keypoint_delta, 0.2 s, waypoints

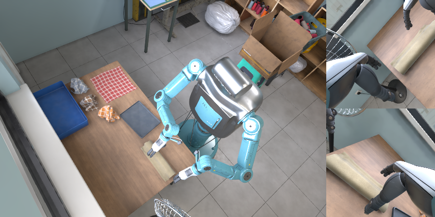R 156 1414 477, 8 100 6, -79 9 -61, 96, tips 15 -11 123, 21 105 124, 4 107 126. L 308 1400 316, 4 100 3, 88 -5 47, 89, tips 15 5 124, 21 -100 125, 4 -99 125. Base. Camera 1505, 12 87 48, 99 -13 0

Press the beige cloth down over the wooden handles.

R487503510510491510511505511t500500500i500501500m500500500 L477507508520489517515509501t501508498i500496499m500492500 B500500500
